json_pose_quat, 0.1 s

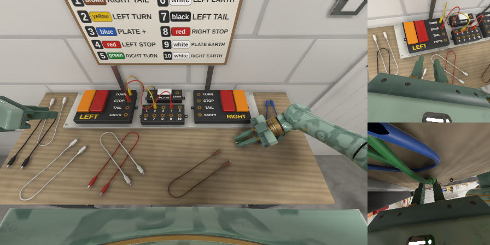R 397 -219 15, -16 80 -58, -98 -20 0, 20. L 390 396 216, 55 -25 -79, -42 -91 0, 26. Base. Head 0 57. Camera 106 0 605, 54 0 -84, 0 -100 0
{"right": {"position": [0.397, -0.219, 0.015], "rotation": [0.291, -0.688, 0.562, 0.355], "gripper": 0.020}, "left": {"position": [0.390, 0.396, 0.216], "rotation": [0.067, 0.925, -0.203, 0.314], "gripper": 0.026}, "base": [0.000, 0.000, 0.000], "head": [0.002, 1.000]}

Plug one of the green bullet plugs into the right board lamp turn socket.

{"right": {"position": [0.395, -0.218, 0.010], "rotation": [0.288, -0.691, 0.562, 0.353]}, "left": {"position": [0.390, 0.396, 0.215]}}
